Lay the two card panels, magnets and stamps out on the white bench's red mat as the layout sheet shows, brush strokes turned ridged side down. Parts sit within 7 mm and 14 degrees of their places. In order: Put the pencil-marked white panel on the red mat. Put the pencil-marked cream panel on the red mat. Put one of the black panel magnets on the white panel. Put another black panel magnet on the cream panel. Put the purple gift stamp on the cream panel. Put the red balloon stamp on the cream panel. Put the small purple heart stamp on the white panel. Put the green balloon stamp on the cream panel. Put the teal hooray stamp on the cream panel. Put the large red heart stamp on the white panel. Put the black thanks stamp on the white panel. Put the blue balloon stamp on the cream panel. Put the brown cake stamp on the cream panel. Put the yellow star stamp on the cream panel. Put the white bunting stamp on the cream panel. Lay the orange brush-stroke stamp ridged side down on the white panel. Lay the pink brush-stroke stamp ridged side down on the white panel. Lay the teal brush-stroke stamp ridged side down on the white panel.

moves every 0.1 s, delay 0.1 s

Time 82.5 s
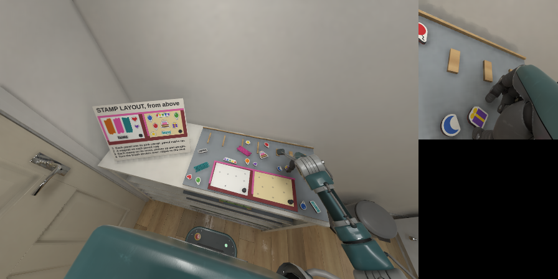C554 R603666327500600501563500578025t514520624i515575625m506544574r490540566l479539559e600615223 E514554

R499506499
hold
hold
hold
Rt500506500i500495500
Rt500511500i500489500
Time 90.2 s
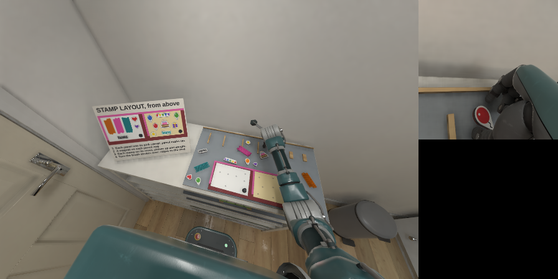C554 R585667364500600501576499565024t515520624i515574625m506543574r490540566l479539560e572622263 E514554

hold
Rt500506500i500495500
Rt500511500i500489500
Rt500512500i500488500
Rt500503499i500497499
Rt500506498i501493498m500500498r500500499l500500499
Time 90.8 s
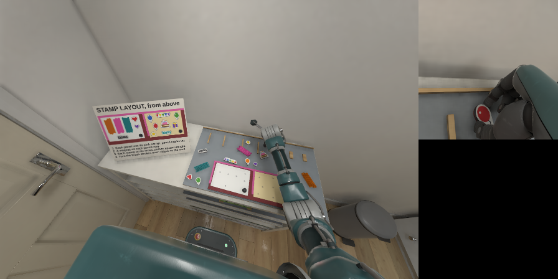C554 R585667364500600501576499565012t515528625i515567626m506543574r490540566l479539560e572622263 E514554

R499501498t501508497i502491497m500500497r500500497l501500497
Ri501492498m500500497
R499500499m500500497r500500497l501501497
R499498499m500500497r500500497l501500498
R499496499m500500497l500500498
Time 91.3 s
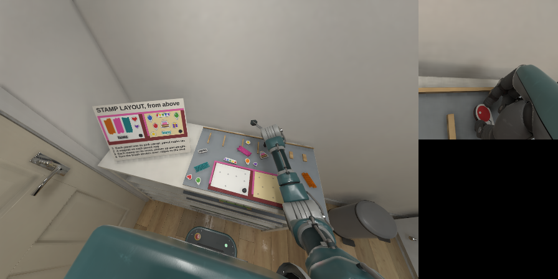C554 R585667364500600501576499565010t515529624i515565625m507543570r490540562l479540556e572622262 E514554

R499490499m500500497r500500497l500500498
R499482499
R499482499m500500497r500501497l500501498
R499490500
Rm500500497l500501498
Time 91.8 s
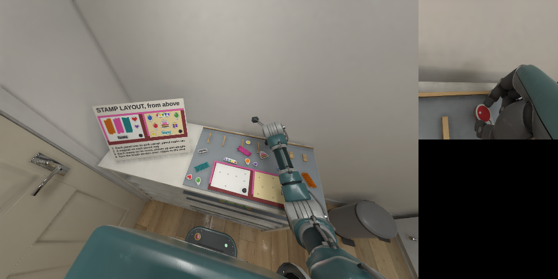C554 R585661364500600501576499565010t515529624i515565625m507544566r490541558l479541553e573622263 E514554

hold
Rm500501498r499501499l500501499
R497494493500501500500
R493485482500504500500
R488482467500508500500r500502499
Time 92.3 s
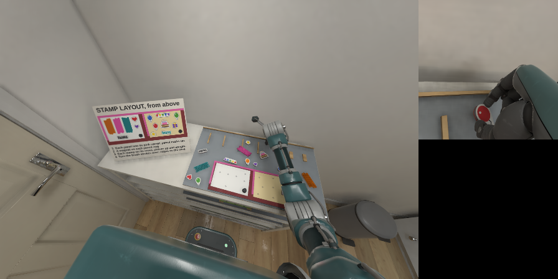C554 R584658361500600501578499563011t515529624i515565625m507545563r490541557l478542551e573623260 E514554

R484485454500512500500e500513473
R481490445499514500500
R479494440499516500500
R478498438499516500500
R478501438499516500500
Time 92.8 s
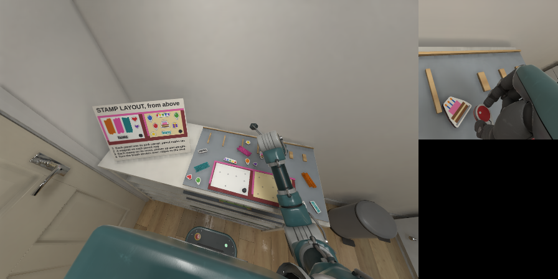C554 R575654334500600502591500542011t515529624i515565625m507545563r490543556l478542551e570631243 E514554

R479504439499516500500e488512461
R480507440499516500500e485510460
R482512448499514500500e474511461
R485517460499511500500e473509466
R490519475499507500500
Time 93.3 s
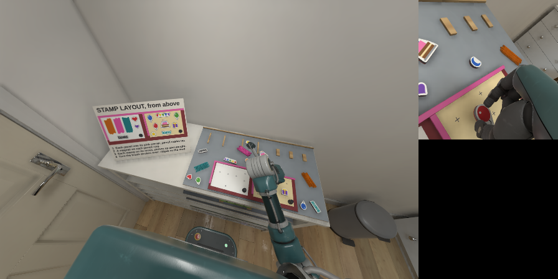C554 R566659307499600502598500517011t515529624i515565625m507545563r490543556l478542551e560637224 E514554

R496518488
R499514497
R499509499
R498505500
hold
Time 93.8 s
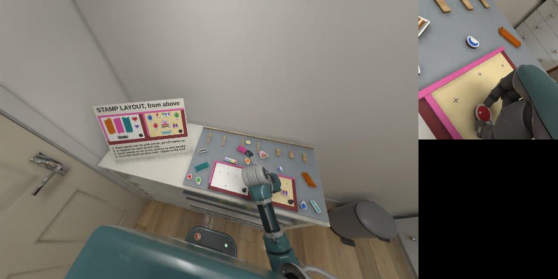C554 R565665304499600501599500515011t515529624i515565625m507545563r490543556l478542551e557637219 E514554

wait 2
Rt500504499i500496499
Rt500501500i500500501
Rt500499500i500501500
Rt500498500i500502500
Rt500498500i500503500
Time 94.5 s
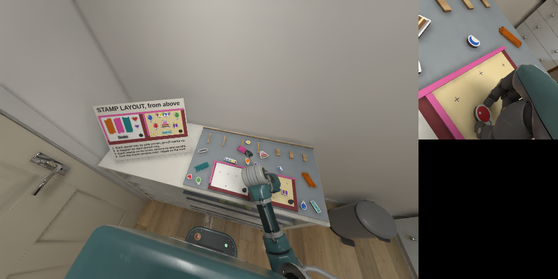C554 R565665304499600501599500515013t515527624i515567625m507545563r490543556l478542551e558637220 E514554

Rt500498500i500503500
Ri500503500
Ri500503500
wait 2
R499498499
R499495499
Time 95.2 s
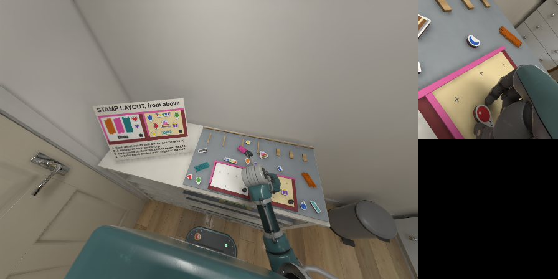C554 R565665304499600501599500515017t515526624i515570625m507545563r490543556l478542551e558637219 E514554

R499491499t500498500m500499503r500499502l500499501
R499487500m500500506r500497503l500500503
R499485505500496500500t500497500m500498507r500499505l500499504
R498485514500489499500m500500506r500499503
R497488526500480499500i500501501m500500505r500500502l501498504
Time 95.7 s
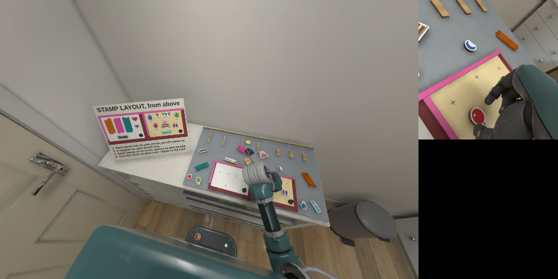C554 R565660305499600501598500519018t515523624i515570625m507543569r490541560l478541555e559637223 E514554

R496492537500470500500t500499501r500500502
R496497544500464501500r500500502l501499503e531490519
R496502547501462500500m499500501r500500502e533487519
R496507542501466500500r500500502l500500502
R497512532501474501500r500500502
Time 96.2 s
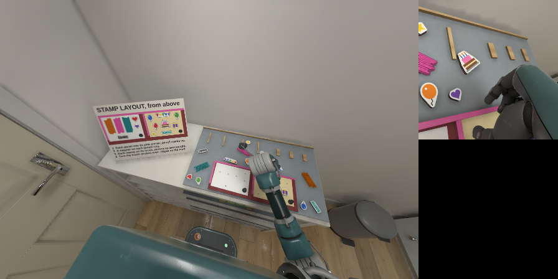C554 R563659328500600500569500573021t515522625i515572626m506543574r490541564l479539559e572632232 E514554

R497511519501484501500r500500502
R498506508501493500500
R499501501501498500500
R499500499
hold
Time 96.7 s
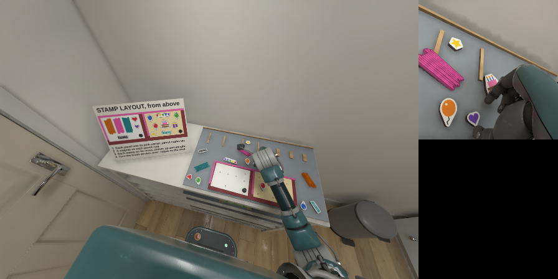C554 R563662333500600501557499582020t515522625i515572626m506543574r490541565l478539560e575631234 E514554

R499503500
R499508499500499500500
R498511499
R499511499
R499509499
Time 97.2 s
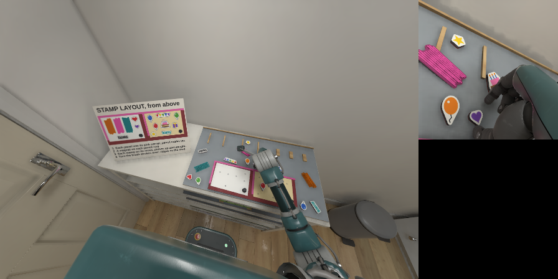C554 R563665333500600501557500582020t515522625i515572626m506543574r490541565l478539560e575631233 E514554

R499507499
R498504499
hold
R499502499
hold
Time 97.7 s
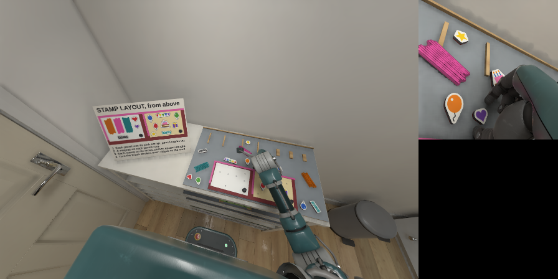C554 R563667334500600501557499582020t515522625i515571626m506543574r490541565l478539560e575631233 E514554

Ri500500499
Rt500507500i500493500
Rt501513500i501488500
Ri501488500
Rt501507498i501494498l501500499
R498502498t500510497i501490497m500500497r500500497l501500497
R498501498i501490497
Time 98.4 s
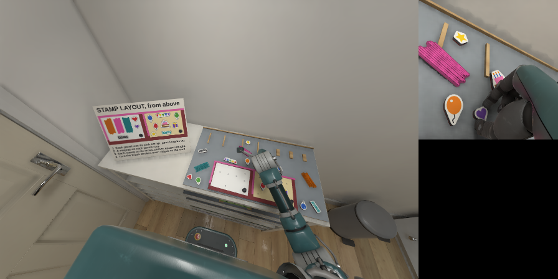C554 R563667334500600501557499582007t515531625i516563626m506543574r490541565l479539559e574631232 E514554

Rm500500497r500500497l501500497
Rt501509498m500500497r500500497l501500497
R499499498m500500497
R499496498m500500497r500500497l500500498
R499490499m500500497r500501497l500500498
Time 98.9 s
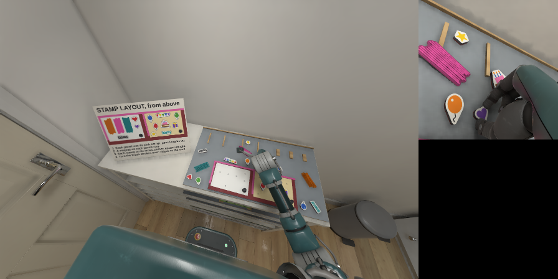C554 R563667333500600501557500582006t515532625i515562626m506544568r490540560l479539555e575631232 E514554

R499483500
R499483500m500500497r500501498l500501498
R499490500
Rm500500497r499501498
hold
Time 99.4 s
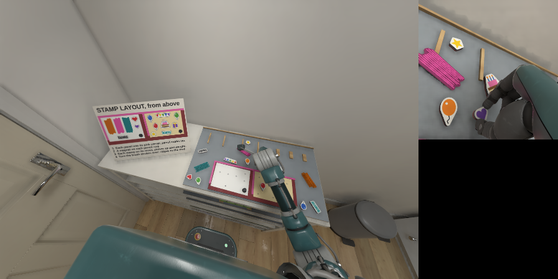C554 R563661333500600501557499582006t515532625i515562625m506544565r490541557l479540552e575631234 E514554

Rm500501499r499501499l500501499
R496496495500503500500
R490490488500508500500
R482488479500514500500
R474490471500520500500e475510493
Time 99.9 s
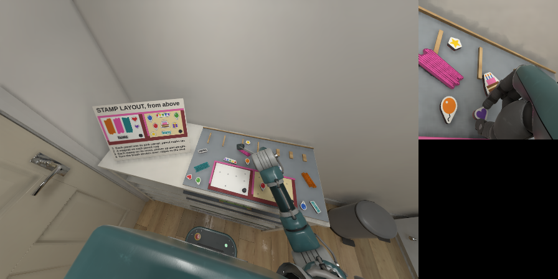C554 R560659330499600501563499578007t515532625i515562625m506545563r490542556l478541551e571633232 E514554

R469495465500524499500e469511491
R468501463499525499500
R472507467499522500500
R478511474499518500500
R486514483500511500500
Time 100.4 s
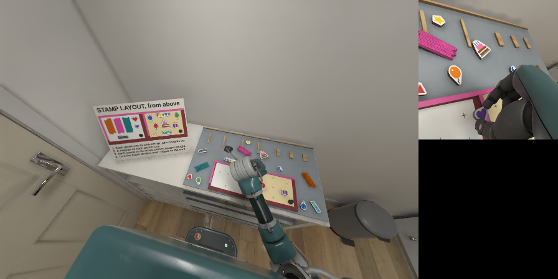C554 R547659314499600502588500548007t515532625i515562625m506545563r490542556l478541551e555638227 E514554

R493515492500505500500
R498513497
R499509499
R499505500
hold
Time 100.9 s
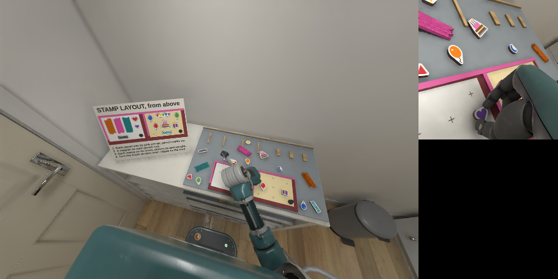C554 R544665311499600502591500541007t515532625i515562625m506545563r490542556l478541551e553638224 E514554

hold
Rt502507498i501494498
Rt500502499i500498499
Rt500499500i500501500
Rt500499500i500501500
Rt500498500i500502500
Rt500498500i500503500
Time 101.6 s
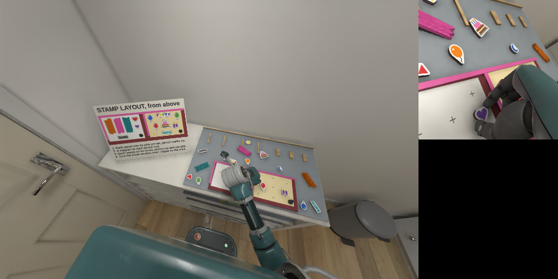C554 R544665311499600501591500541010t515529625i515564625m506545563r490542556l478541551e553638224 E514554

Rt500494500i500506500m500500502r500499501l500499501
Rt501489500i500512500m500499505r501497503l501498503
Rt501488500i500513500m500500506r500498506l501498505
Rt500493500i499511500m500500506
Rt500499500m500500506r500500503
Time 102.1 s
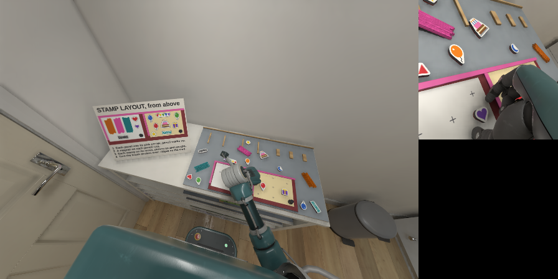C554 R544665311499600501591500541028t515518625i515578625m506544569r490540561l479539556e553638224 E514554

Ri499500500r500500502l500500502
Ri500495500r500500502
Rt500502500m500500501r500500502l500500502
Ri501496500r500500502
Rt500502499r500500502l501500502
R498500499t500507498i501493499m500500499r500501500l501500500
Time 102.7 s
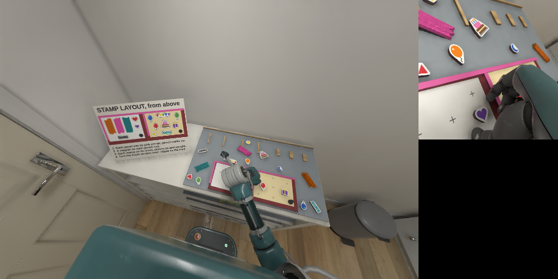C554 R544665311499600501591500541025t515519625i515576625m506544574r490540565l478539559e553638224 E514554

Rt500499500i500498500m500500501r500500501l500500501
Rm500500501r500500501
R499497500t500496501
R499493500
R499489500
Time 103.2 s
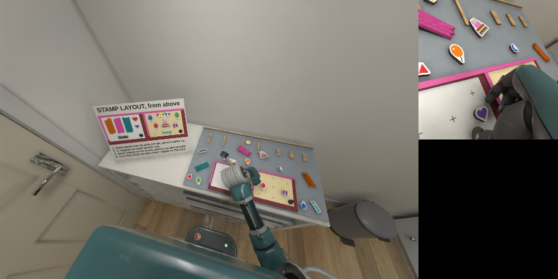C554 R544664311499600501591500541024t515519624i515574625m506544574r490540566l478539560e553638224 E514554

R497486499
R488483499500498499500e498500509
R477482500500496499500e493501512
R463485500500494500500e485501512
R452490500500493500500e479501512
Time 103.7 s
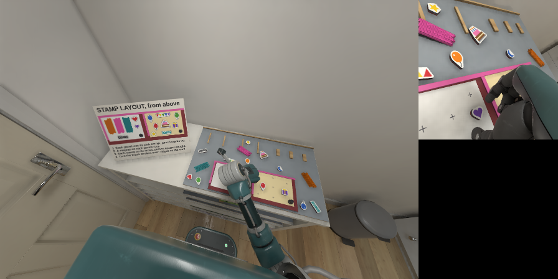C554 R538656311500600502590499544025t515519624i515574625m506544574r490540566l478539560e549638229 E514554

R445494500500491500500
R443497500500490500500
R442500500500490500500e474499512
R442502501500490500500e484497521
R444505501500491501500e494495530
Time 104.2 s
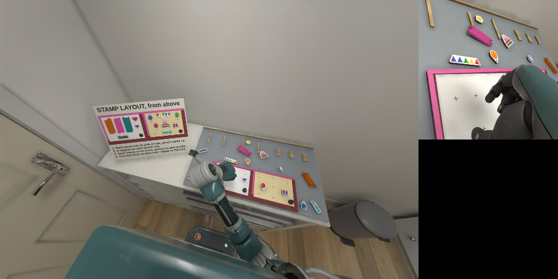C554 R510654312500600502581499559025t515519624i515574625m506544574r490540566l478539560e538638236 E514554

R448508501500492501500e497493532
R458514500499493501500e498493527
R470518499499495500500e501494521
R484513499500497501500e502497512
R495505499500499501500
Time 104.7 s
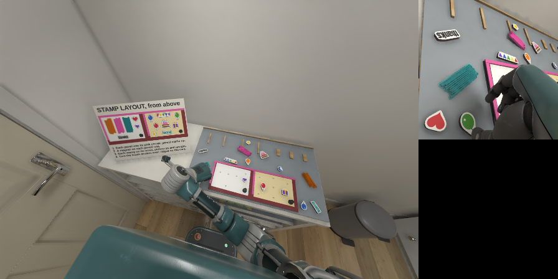C554 R488660312501600502573498568025t515519624i515574625m506544574r490540566l478539560e537635248 E514554

hold
R500500499
hold
hold
hold
R500500499
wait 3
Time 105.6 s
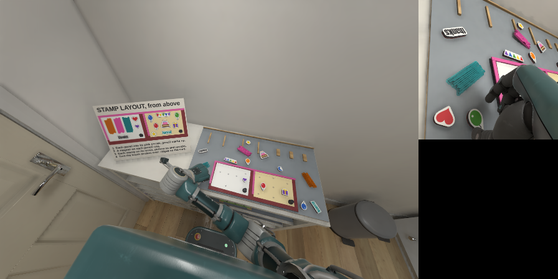C554 R488661312500600501573499569025t515519624i515574625m506544574r490540566l478539560e537635248 E514554

R500505499e503499502
R500510499e506499503
R500512499e506499504
R500510499500501500500e506499504
R500508499e505498505
R500506499e505498505
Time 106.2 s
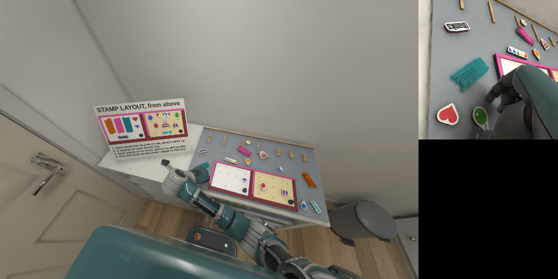C554 R488666312500600501573499568025t515519624i515574625m506544574r490540566l478539560e540634250 E514554

Re503499504
R499501499
hold
hold
Rt500507500i500495500
Rt500512500i500489500
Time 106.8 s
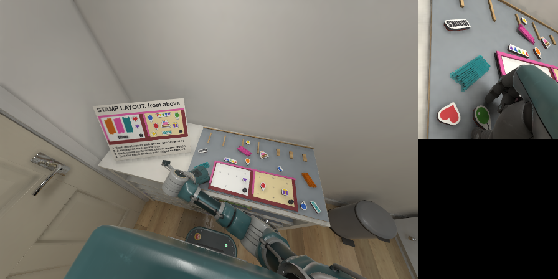C554 R488667312500600502573499568023t515520625i515574625m506544574r490540566l478539560e541634252 E514554

Rt500512500i500488500
Rt500503499i500497499
Rt500506498i501493498m500500498r500500498l501501498
Rt501508498i502491498m500500497r500500497e503499504
R499500499r500500497l501500497
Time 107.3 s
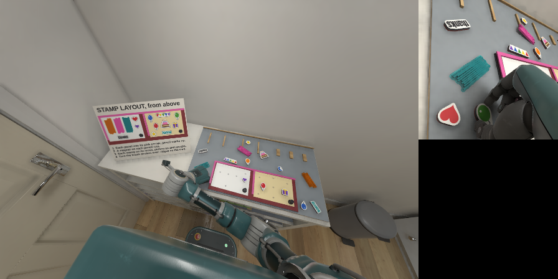C554 R488667312500600502573499568010t515530624i515567625m506544573r490540564l479540558e541634252 E514554

Rm500500497r500500497l501500497
R499499499m500500497r500500497
R499497499t501508498m500500497r500500497l500500498
R499491499i500493498m500500497r500500497l500500498
R498483499e494501497
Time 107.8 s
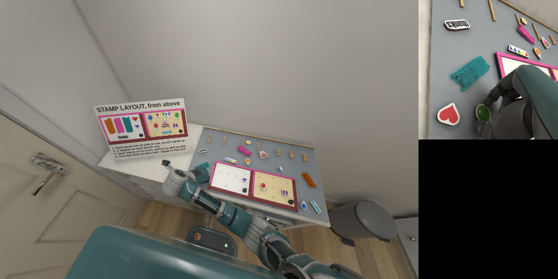C554 R488665312500600501573499568010t515530624i516566625m506544568r490540560l479540555e541633253 E514554

R499483499m500500497r500501497l500501498e489503490
R499491499e492502491
Rm500500497l500501498e497501497
R500500500
Rm500501498r500501499l500501499
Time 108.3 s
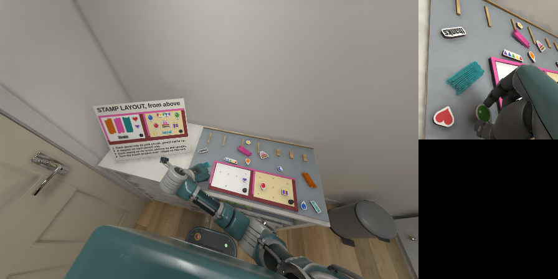C554 R488661312500600501573499568010t515530624i515566625m506544564r490541557l478541552e538634250 E514554

R506493499e498502491
R517483498501502500500e493506478
R533479497500504500500r499501499e498508471
R549483496500506500500e511507474
R560489497500506499500e525505478
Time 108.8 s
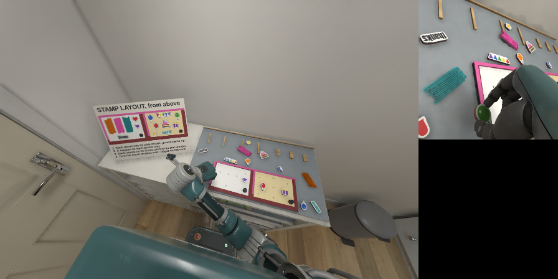C554 R501654312499600501577500564011t515530624i515566625m506545563r490542556l478542551e539637241 E514554

R565493497501507499500e535502482
R566496497501507499500e539500484
R565497497500507499500e539498484
R565498497500508499500e533497482
R565498497500508500500e521498476
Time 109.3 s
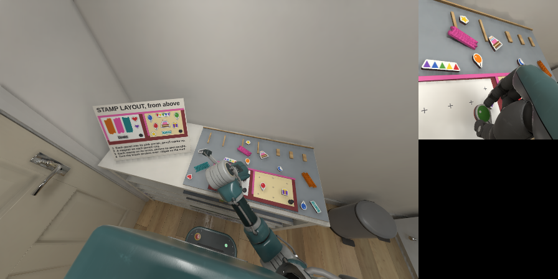C554 R535652310500600501584500554011t515530624i515566625m506545563r490542556l478542551e557637231 E514554

R564500496500507500500e509500473
R564501496500507499500e512498477
R565503496500508499500e522494483
R566503497500508499500
R565505497500507499500
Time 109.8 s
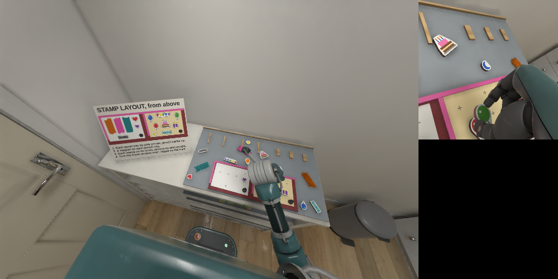C554 R570653308499600501591501542011t515530624i515566625m506545563r490542556l478542551e566635221 E514554

R562507497501507499500
R553513497501506499500e520492490
R540519498500505499500
R525521498
R510518499
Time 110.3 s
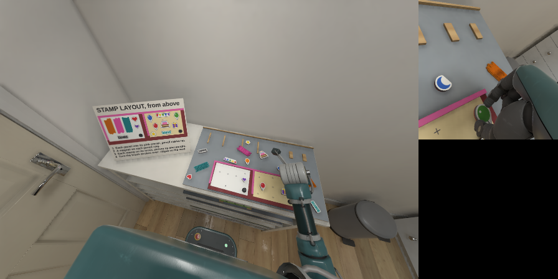C554 R595661307499600500594500533011t515530624i515566625m506545563r490542556l478542551e574632216 E514554

R501513499
R498509499
R498505499
hold
hold
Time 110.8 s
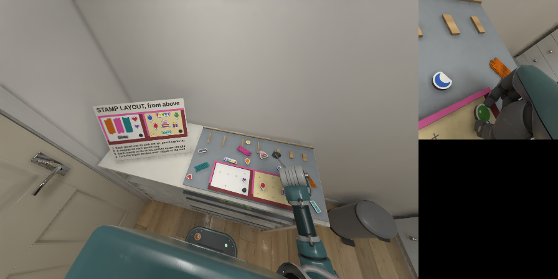C554 R595666307500600501594500533011t515530624i515566625m506545563r490542556l478542551e573632215 E514554

Rt501506499i501495499r500501500
Rt500502500i500498500r500501500
Rt500499500i500501500r500499500
Rt500499500i500501500r500499500
Rt500498500i500502500
Rt500497500i500502500
Rt500495500i500504500
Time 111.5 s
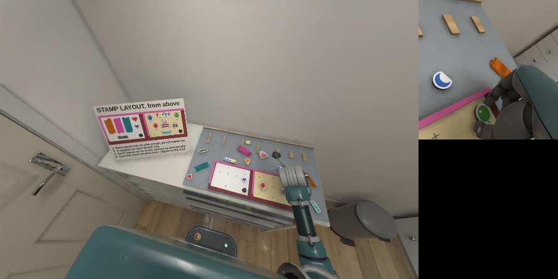C554 R595666307500600501594500533014t515528624i515568625m506545563r490542556l478542551e573632215 E514554

Rt500495500i500505500
Rt500496500i500505500
Rt500497500
R499499500
R499497500
R499494500m500500501
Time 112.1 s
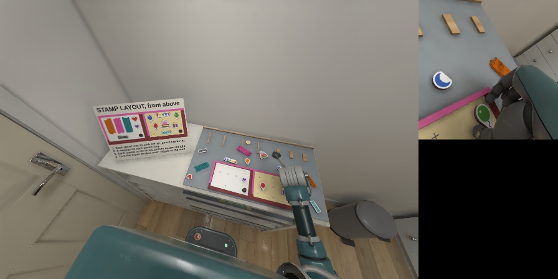C554 R595665307500600500594500533022t515522624i515573625m506545563r490542556l478542551e573632215 E514554

R499489499t500501500m500499511r500498510l501497508
R499485499500499500500t501507499i501494499m500499510r500499509
R501484497500493500500t500501500i500498500m500499508r500499508
R503485495500486500500t500503500i500497500r500500502
R506488492500476500500t499497501i499501501r500500501e529481473
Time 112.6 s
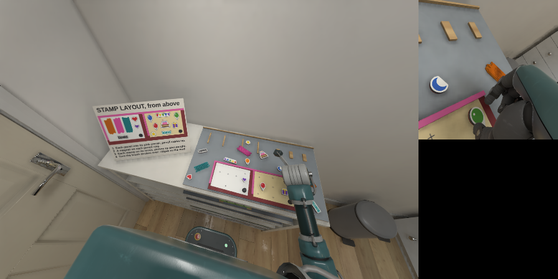C554 R596659306500600500592500539017t516525624i515571625m507543573r490540566l479539559e577630213 E514554

R508492490501468500500e538471464
R509495488500463500500t500497500i500501500
R509496488500462500500
R508496489501461500500
R508498488501461501500
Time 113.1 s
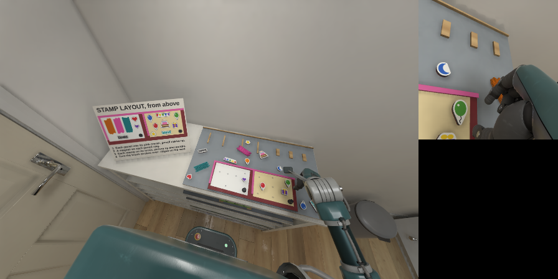C554 R601657301500600500554500584020t515522624i515571625m507543574r490540566l479539559e597611196 E514554

R509498488500461501500
R510499488500462501500
R508499490501465501500
R507499491501469501500
R507499492501472500500
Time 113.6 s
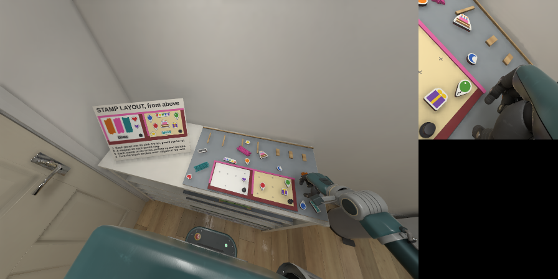C554 R605657295500600500490500599020t515522624i515571625m507543574r490540566l479539559e616578195 E514554

R509499492500473500500e510478511
R508500491500472500500e498509501
R506499490501469500500
R506499489501465500500
R508500488500462500500
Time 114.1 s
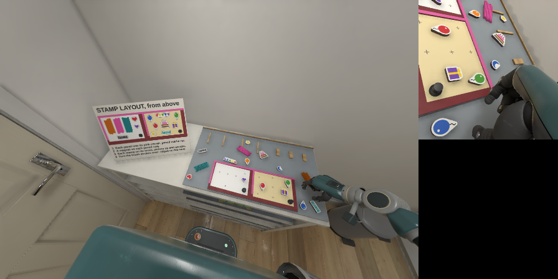C554 R610657290500600501436500577020t515522624i515571625m507543574r490540566l479539559e617578198 E514554

R509501489500461500500
R509501488500461500500
R508502487499461500500
R508504487499461499500
R509505488499463499500
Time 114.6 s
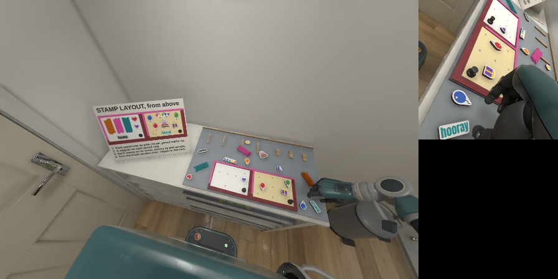C554 R615658284499600501401499517020t515522624i515571625m507543574r490540566l479539559e617587208 E514554

R508509489499468500500
R506514491499475500500
R503513494500484499500
R500506497500493499500
hold
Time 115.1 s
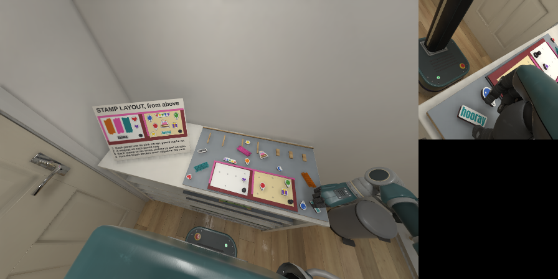C554 R618663280499600501402499479020t515522624i515571625m507543574r490540566l479539559e616592216 E514554

hold
hold
R499505500500501499500
R498511499
R497512499
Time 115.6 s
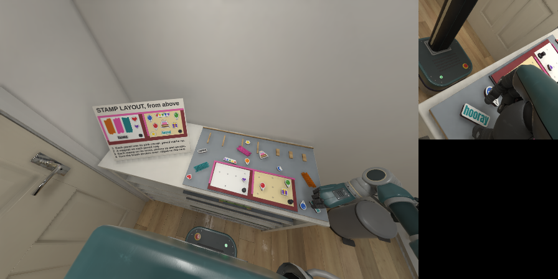C554 R617666280500600500402500479020t515522624i515571625m507543574r490540566l479539559e615593216 E514554

R498510499500501500500
R499507499
R499505499
R499503499
hold
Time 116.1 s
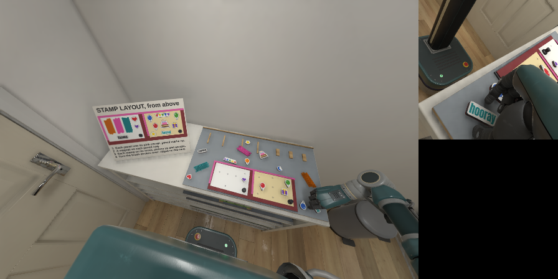C554 R618669281500600500402500480020t515522624i515572625m507543574r490540566l479539559e614595217 E514554

hold
Rt500506500i500495500
Rt500511500i500489500
Rt500512500
Rt500503500i501494500
Rt500505498i501492498m500500499r500500499l500501499
